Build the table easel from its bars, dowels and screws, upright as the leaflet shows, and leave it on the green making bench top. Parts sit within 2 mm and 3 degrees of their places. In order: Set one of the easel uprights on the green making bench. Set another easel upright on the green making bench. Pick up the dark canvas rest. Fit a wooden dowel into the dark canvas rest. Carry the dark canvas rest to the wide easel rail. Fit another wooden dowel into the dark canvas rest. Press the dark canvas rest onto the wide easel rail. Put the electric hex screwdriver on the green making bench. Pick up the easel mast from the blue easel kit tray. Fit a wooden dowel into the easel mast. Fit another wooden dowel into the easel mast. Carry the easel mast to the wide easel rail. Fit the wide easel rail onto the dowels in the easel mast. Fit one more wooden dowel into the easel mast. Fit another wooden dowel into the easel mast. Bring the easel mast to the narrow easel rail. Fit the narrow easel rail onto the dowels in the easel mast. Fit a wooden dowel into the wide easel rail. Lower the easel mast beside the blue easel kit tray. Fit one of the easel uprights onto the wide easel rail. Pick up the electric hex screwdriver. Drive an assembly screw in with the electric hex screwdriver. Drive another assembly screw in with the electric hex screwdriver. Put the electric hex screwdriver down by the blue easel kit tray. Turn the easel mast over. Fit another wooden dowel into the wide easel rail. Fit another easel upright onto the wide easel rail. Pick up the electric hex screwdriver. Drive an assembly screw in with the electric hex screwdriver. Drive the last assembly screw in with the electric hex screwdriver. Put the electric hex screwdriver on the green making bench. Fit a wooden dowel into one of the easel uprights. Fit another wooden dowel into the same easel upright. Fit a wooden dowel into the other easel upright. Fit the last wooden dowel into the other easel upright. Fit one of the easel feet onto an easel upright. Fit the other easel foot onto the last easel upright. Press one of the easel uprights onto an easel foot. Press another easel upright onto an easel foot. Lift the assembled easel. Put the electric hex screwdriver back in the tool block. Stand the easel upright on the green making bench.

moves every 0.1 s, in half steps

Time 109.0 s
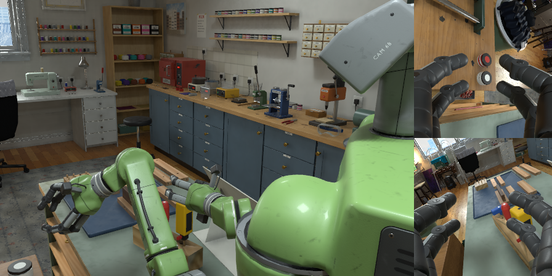C516 R489600483451510586584533544060t519462647i518538647m482538646r482462646e575647420 L410607453417555507461434564035t519526646i518474647m482474646r482526646e494620396

B506511495
hold
hold
hold
hold
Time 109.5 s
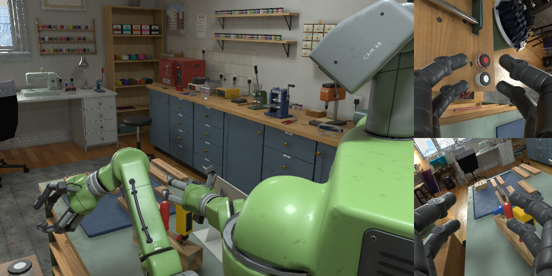C516 R488600483451510587584533543060t519462647i518538647m482538646r482462646e573647419 L409606453417555508462433564035t519526646i518474647m482474646r482526646e491619396

hold
hold
hold
hold
hold
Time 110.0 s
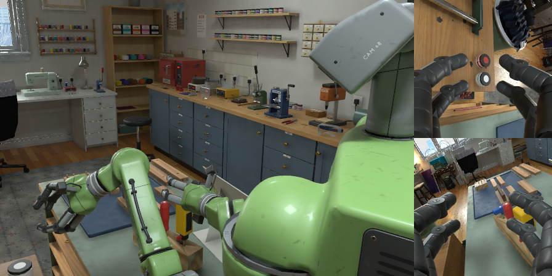C516 R487600483451510587584533543060t519462647i518538647m482538646r482462646e573647419 L409607453417555508462434564035t519526646i518474647m482474646r482526646e491619396

R506512504501498497500
R507528512502498495500
R513554525504494489500
R520576535506492484500
R525592542505490482500
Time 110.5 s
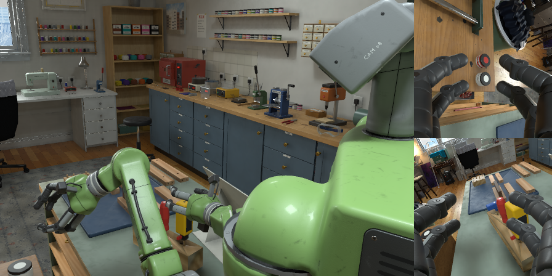C516 R490611488449512585584525547060t519462647i518538647m482538646r482462646e582650418 L409607453417555508462434564035t519526646i518474647m482474646r482526646e491619396

R528596544507490482500
R529600546507490482500
R526600545507490482500
R523594542507490482500
R521586539508490483500
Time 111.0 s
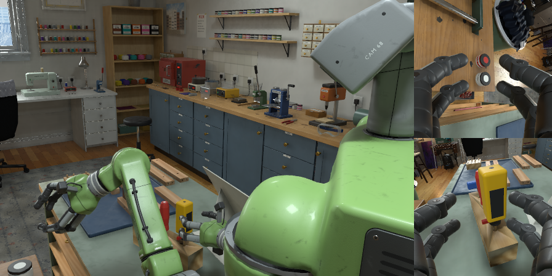C516 R496637500443516581582508556060t519462647i518538647m482538646r482462646e594652411 L409607453417555508462434564035t519526646i518474647m482474646r482526646e491619396

R517562528505492487500
R512540517503496492500
R505516507
R503504501
hold
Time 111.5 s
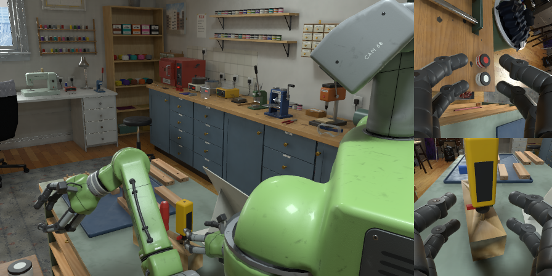C516 R499648505441517579580501559060t519462647i518538647m482538646r482462646e595652408 L409607453417555508462434564035t519526646i518474647m482474646r482526646e491619396

R501498497
hold
R496498502
R492498508
R486498517502498499500
R480500524
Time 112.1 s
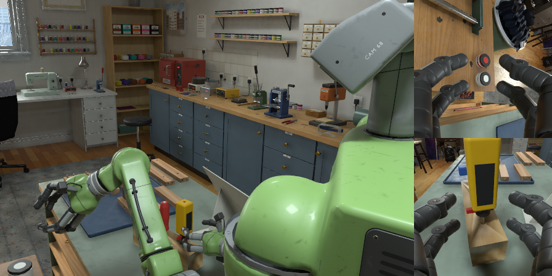C516 R496648508441517579580500560060t519462647i518538647m482538646r482462646e592652410 L409607453417555508462434564035t519526646i518474647m482474646r482526646e491619396

R476498530
R476498530
R478498529
R479498527
R480498524
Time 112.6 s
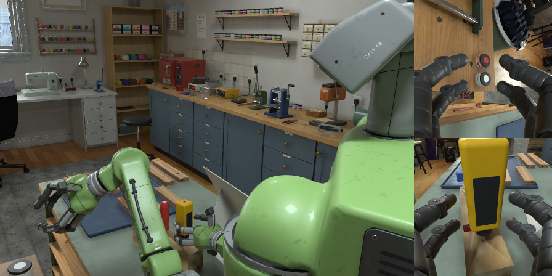C516 R490648516441517579580500560060t519462647i518538647m482538646r482462646e584653417 L409607453417555508462434564035t519526646i518474647m482474646r482526646e491619396

R484498522
R488498516
R492498508
R498498501
hold
hold
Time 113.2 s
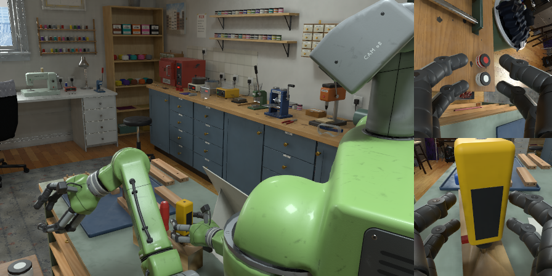C516 R487648520441517579580500560060t519462647i518538647m482538646r482462646e581653420 L409607453417555508462434564035t519526646i518474647m482474646r482526646e491619396

Rt500503500i500497500m500497500r500503500
Rt500505500i500495500m500495500r500505500
Rt500505500i500495500r500505500
Rt500505500i500495500m500495500r500505500
Rt500505500i500495500m500495500r500505500
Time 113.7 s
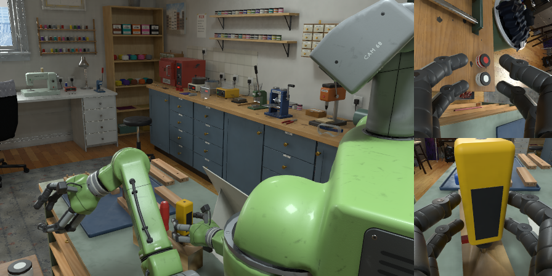C516 R487648520441517579580500560048t519468647i518532647m482533646r482468647e581653420 L409607453417555508462434564035t519526646i518474647m482474646r482526646e491619396

Rt500505500i500495500m500495500r500505500
Rt500505500i500495500m500495500r500505500
Rt500500499i500495500m500495500r500505500
Rt500499500i500495500m500500501r500505500
Rt500511497i500486496m500486496r500514496
Rt500532487i500460480m500459480r500541480
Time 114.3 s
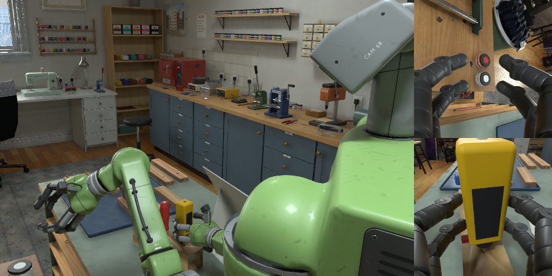C516 R487648520441517579580500560039t519471646i518527647m482528647r482472647e581653420 L409607453417555508462434564035t519526646i518474647m482474646r482526646e491619396

Rt500546473i500443457m500442458r500558457
Rt500548468i500440450m500440451r500561449
R501498497t500547469i500441451m500441452r500560450
Ri500441452m500441453r500560451
Rt499547470
Rm500441454
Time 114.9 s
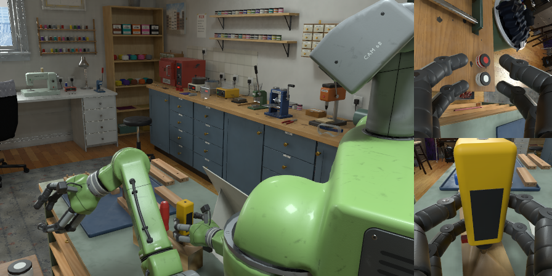C516 R487648520441517579580500560035t518474645i518525645m482525645r482474646e581653420 L409607453417555508462434564035t519526646i518474647m482474646r482526646e491619396

R501496497 L497494493502500499500
R501490497 L483474470506504493500
R501478497 L468452446511508486500
R500456496 L460440433514510483500
R502438495 L462442434514508483500
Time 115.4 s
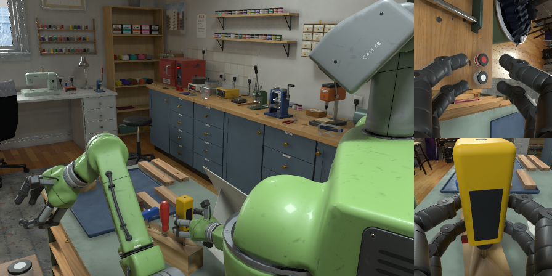C516 R487642520441517579580500560035t518474645i518525645m482525645r482475646e580652420 L402597443423562517459432561035t519526646i518474647m482474646r482526646e484616392

R503428497 L477462458509506490500
R501428497 L493484484
R498426496
R493426494499500503500
R479424481497500508500
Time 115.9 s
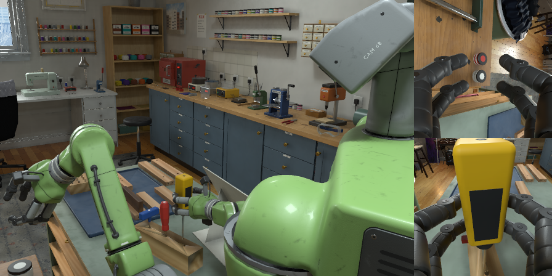C516 R486624519441517579580502560035t518474645i518525645m482525645r482475645e576649424 L400594440426564520458432560035t519526646i518474647m482474646r482526646e480613390

R464418468496500511500
R448414457496500515500
R441416450495500518500
R438414449495500518500
R438414449495498518500
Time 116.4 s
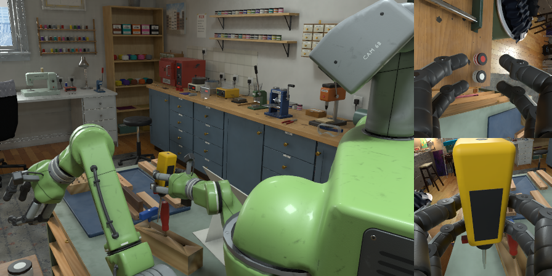C516 R471601507439512578579516559035t518474645i518525645m482525645r482475645e563644429 L400594440426564520458432560035t519526646i518474647m482474646r482526646e480613390

R438414449493498518500
R438416449493498518500
R441418450495498518500
R448426455496498515500
R463444466496498511500
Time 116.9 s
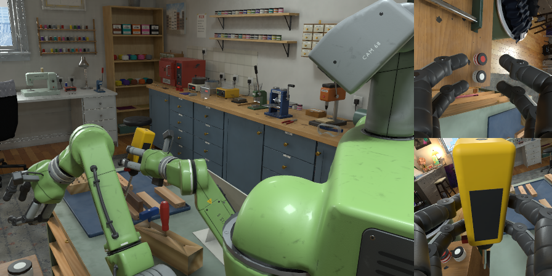C516 R455581495436507577575531559035t518474645i518525645m482525645r482475645e546634430 L400594440426564520458432560035t519526646i518474647m482474646r482526646e480613390

R477464477497498508500
R491482489
Rt501547470i500441453
R504496498
hold
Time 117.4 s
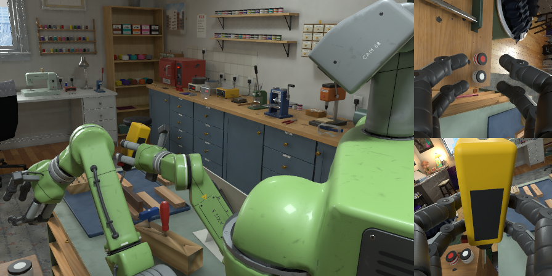C516 R453578493436506576573533559035t519474645i518525645m482525645r482474645e542632430 L400594440426564520458432560035t519526646i518474647m482474646r482526646e480613390

hold
hold
B499499501
B497495503
B494488506
B490482509
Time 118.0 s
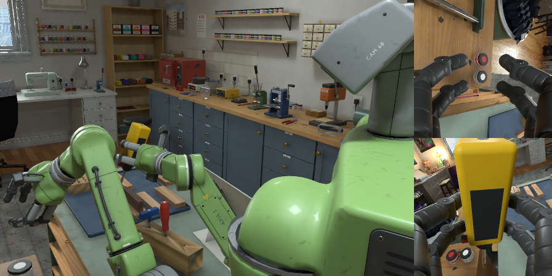C516 R454578493435506576573533560035t519474645i518525645m482525645r482474645e544632431 L401595439426564519457432559035t519526646i518474647m482474646r482526646e482613390

B486476513
B484470516
B481464519
B478460522
B475455524
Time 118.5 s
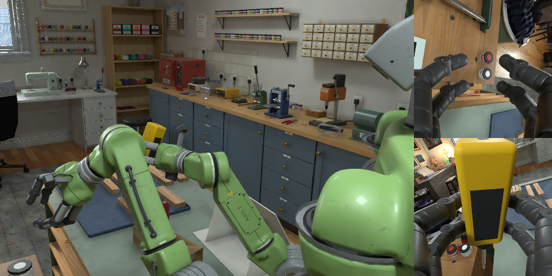C516 R465578494430506571568533565035t519474645i518525645m482525645r482474645e557632437 L416594436424564514453432556035t519526646i518474647m482474646r482526646e498613393

B474450526
B472446529
B470443531
B468440532
B467438533
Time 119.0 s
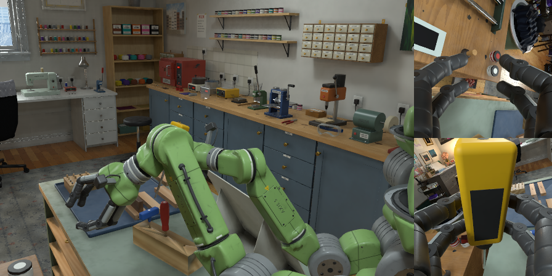C516 R481578497422506563561533572035t519474645i518525645m482525645r482474645e579632450 L439594434423564505447432551035t519526646i518474647m482474646r482526646e525613400

B466436534
B466435535
B466435535
B465435535
B465435534
